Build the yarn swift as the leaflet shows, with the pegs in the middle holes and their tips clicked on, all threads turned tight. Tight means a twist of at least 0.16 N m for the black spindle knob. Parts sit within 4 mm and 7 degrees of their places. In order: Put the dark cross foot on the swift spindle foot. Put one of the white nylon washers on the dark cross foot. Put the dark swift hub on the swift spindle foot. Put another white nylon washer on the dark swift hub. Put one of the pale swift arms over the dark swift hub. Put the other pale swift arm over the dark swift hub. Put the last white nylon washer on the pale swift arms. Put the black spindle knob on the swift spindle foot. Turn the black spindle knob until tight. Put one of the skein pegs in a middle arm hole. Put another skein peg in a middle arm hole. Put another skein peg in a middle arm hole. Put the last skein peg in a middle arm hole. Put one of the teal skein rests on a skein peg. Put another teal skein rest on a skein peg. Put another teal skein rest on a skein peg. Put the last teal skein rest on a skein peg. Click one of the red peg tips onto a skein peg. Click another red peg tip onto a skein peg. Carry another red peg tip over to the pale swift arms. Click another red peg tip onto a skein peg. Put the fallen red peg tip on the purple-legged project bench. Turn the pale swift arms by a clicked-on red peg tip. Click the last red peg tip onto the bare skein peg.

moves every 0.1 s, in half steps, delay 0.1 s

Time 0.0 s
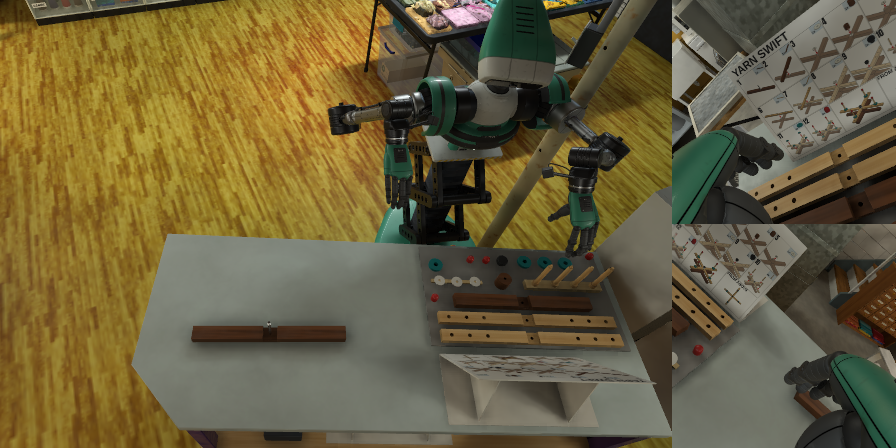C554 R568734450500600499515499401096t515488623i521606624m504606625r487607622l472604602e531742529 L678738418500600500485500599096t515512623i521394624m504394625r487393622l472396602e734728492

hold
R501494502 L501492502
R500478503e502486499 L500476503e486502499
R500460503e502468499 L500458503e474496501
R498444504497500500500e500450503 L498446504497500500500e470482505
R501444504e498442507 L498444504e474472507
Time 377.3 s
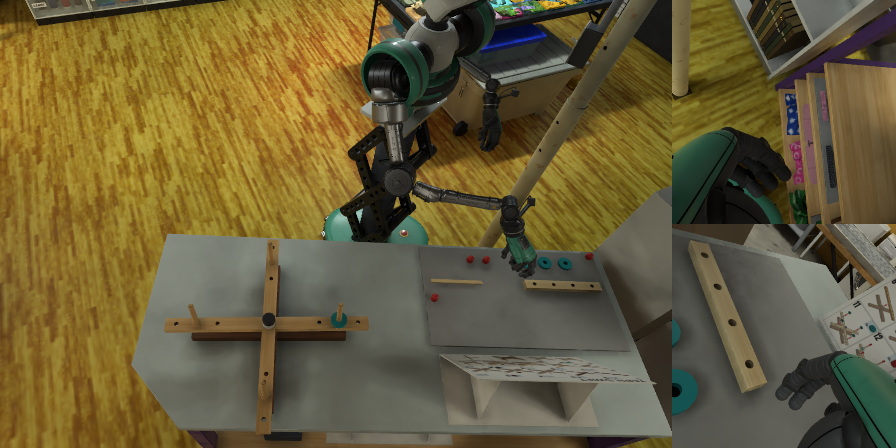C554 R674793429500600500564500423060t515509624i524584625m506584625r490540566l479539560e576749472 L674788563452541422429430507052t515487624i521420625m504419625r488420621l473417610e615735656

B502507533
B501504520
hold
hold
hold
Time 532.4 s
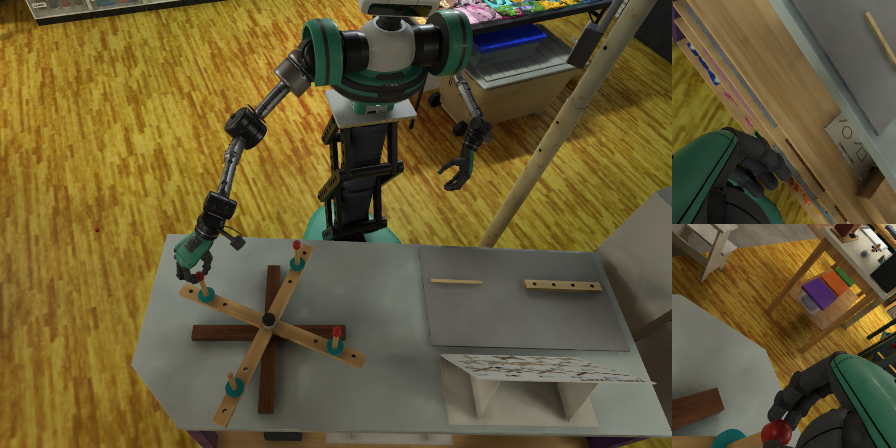C554 R436761391500600499424500435014t515532624i523560625m506562625r490543556l478542551e458725492 L627788510416541464446430546052t515487624i521420625m504419625r488420621l473417610e631735620

R488500468500494500500
R484502455500490500500
R484500445500490500500
R487498440500490500500t501517494i498492497m500492496
R491498441498490501500t502519494i498491497m500490496
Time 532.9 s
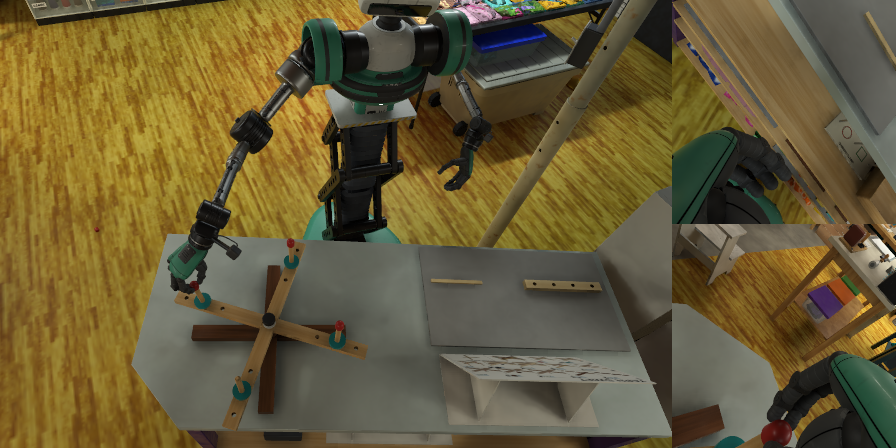C554 R433761381501600501428501430014t515532624i524560625m506562625r490543556l478542551e467718480 L626788510416541464446430546052t515487624i521420625m504419625r488420621l473417610e631735620

R493498447498490501500t502522492i498490496m500489495
R497498463498494501500
R501496480498496501500e541422462
Re522456483
Rt501516495i499493498m500492497
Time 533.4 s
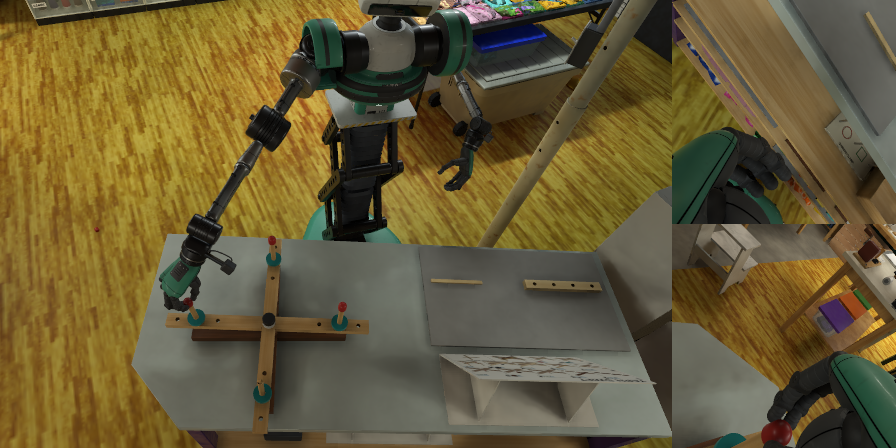C554 R433761372500600500433501426013t515532624i524560625m506562625r490543556l478542551e478700469 L627788510416541464446430546052t515487624i521420625m504419625r488420621l473417610e631735620

Rt501514496i499494498m500493497
hold
hold
hold
R500500503t501509497i499496498m500495498e480542517
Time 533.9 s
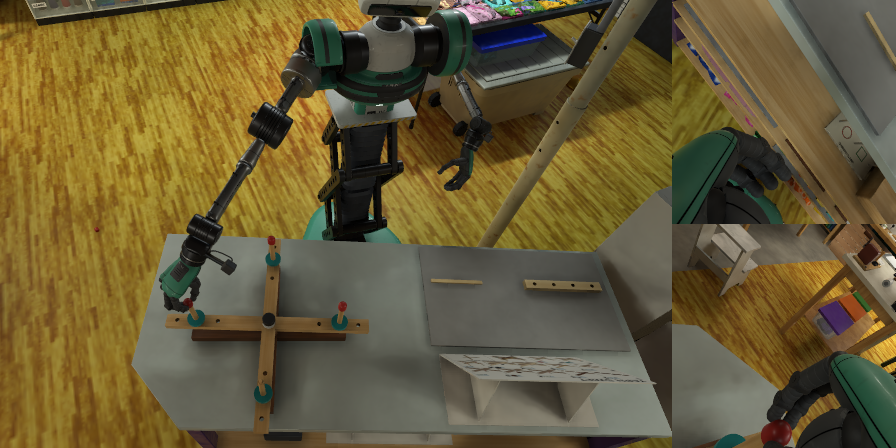C554 R433761371500600500433500426014t515532624i524560625m506562625r490543556l478542551e479700468 L626788510416541464446430546052t515487624i521420625m504419625r488420621l473417610e631735620

R502500511t500502500i500499500m500499500e459576536
R503502513t500499500i500501500m500501500
Rt500499500i500502500m500502500
R501498502t500499500i500502500m500502500
R504496499t500498500i500503500m500503500
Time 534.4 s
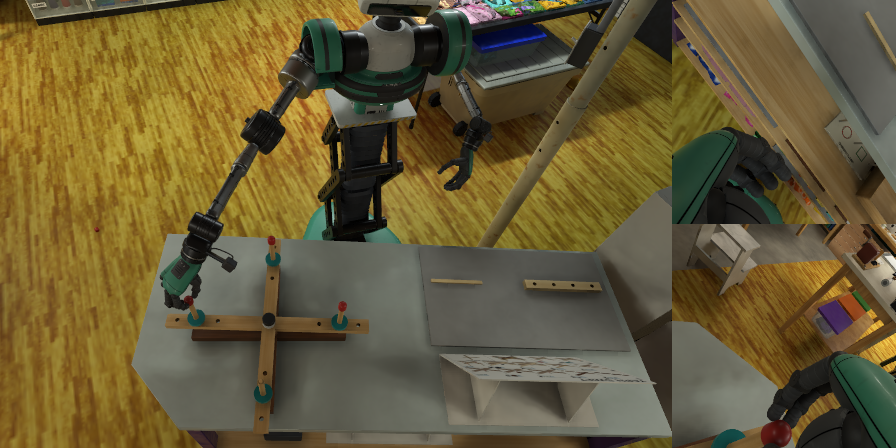C554 R432761373500600500433500426018t515530624i524562625m507564625r490543556l478542551e473710473 L626788510416541464446430546052t515487624i521420625m504419625r488420621l473417610e631735620

R502492499t500494500i500506500m500506500r500499502l500499502
R500488500i500506500m500505500r500499504l500499503
R498486501t500496500m500503500r500497505l501498506
R500486500r500499506l500499504
Rl500500503
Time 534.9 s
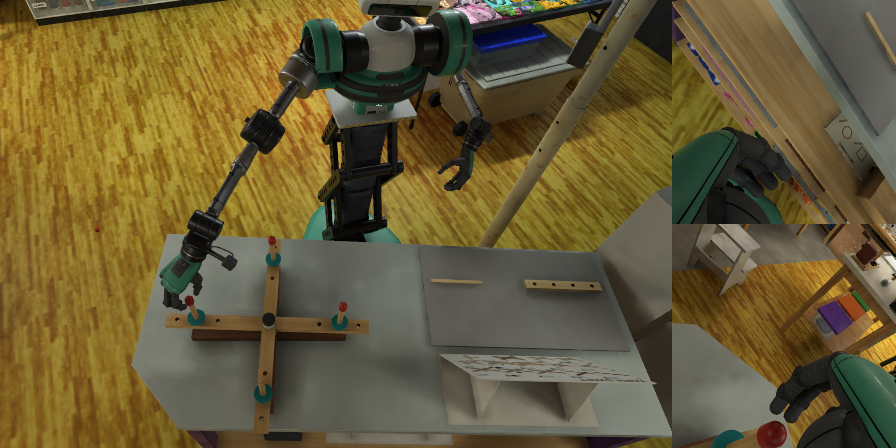C554 R433758373500600500433500426030t515524624i524569625m507569625r490540561l479540556e472710474 L626788510416541464446430546052t515487624i521420625m504419625r488420621l473417610e631735620

Rr500500504l500500502
Rr500500502
Rr500500502
R498498501t500497500i500504500m500503500l500500501
R498492501r500500501
R500480500
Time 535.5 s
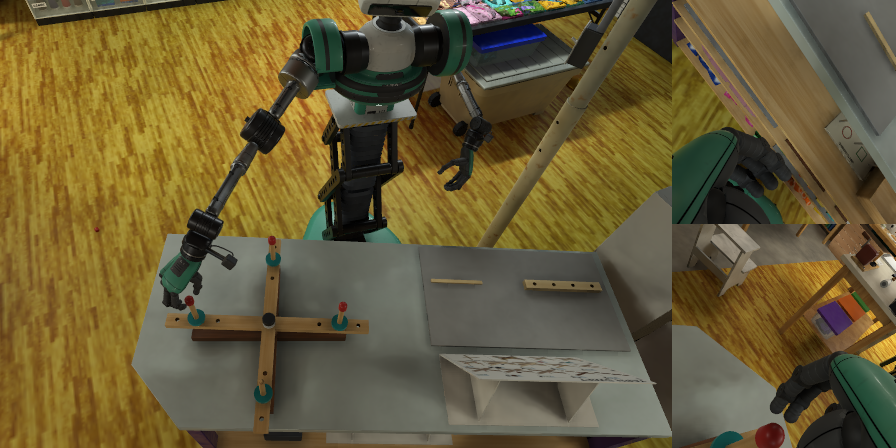C554 R433758373500600500433500426033t514523625i524570625m507571625r490540565l478540558e472710474 L627788510416541464446430546052t515487624i521420625m504419625r488420621l473417610e631735620

R500456503
R495438512501502502500l501499501
R476444548505508506500
R461464585511514512500
R446482611515518514500
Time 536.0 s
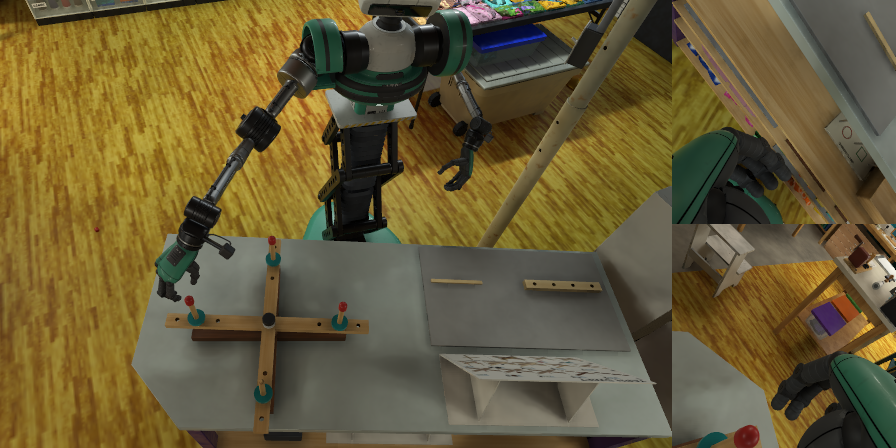C554 R430746379497600502430499428037t514521624i524573625m507572625r490540566l479539559e464713480 L627788510416541464446430546052t515487624i521420625m504419625r488420621l473417610e631735620

R444490618516520512500
R443492620516520512500
R444494618516520512500
R443494617518520511500
R443494617519520510500
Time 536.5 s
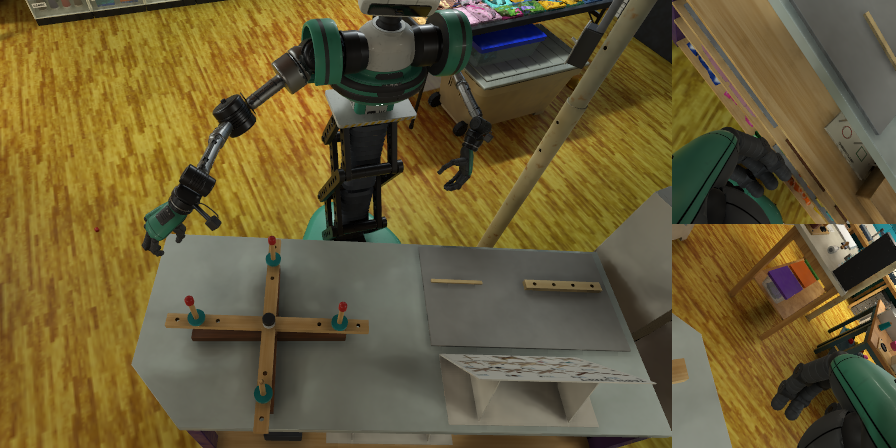C554 R415744409486598515419498441037t514521624i524573625m507572625r490540566l479539560e446715501 L626788510416541464446430546052t515487624i521420625m504419625r488420621l473417610e631735620

R443494617521520508500
R443494617521520508500
R442494615521520508500
R440494617521522508500
R443494614521520508500
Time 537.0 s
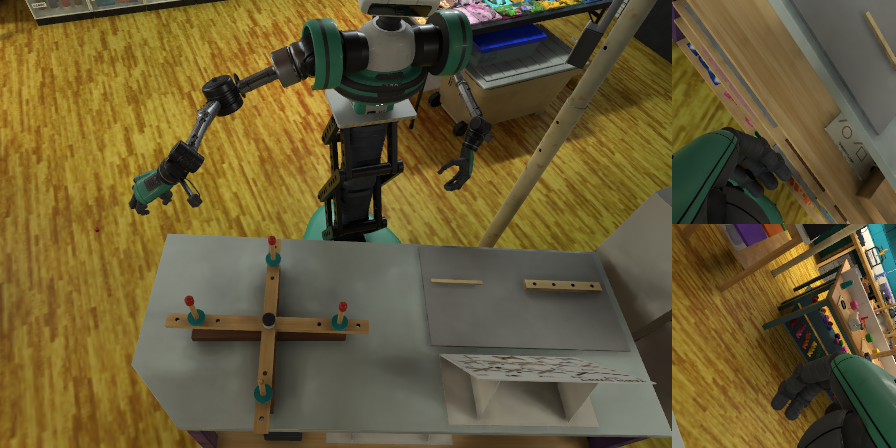C554 R400742438483593533411499455037t514521624i524573625m507572625r490540566l479539560e439716517 L627788510416541464446430546052t515487624i521420625m504419625r488420621l473417610e631735620

R446496606519518507500
R456496584515516505500
R471498558511512504500
R485500529
hold
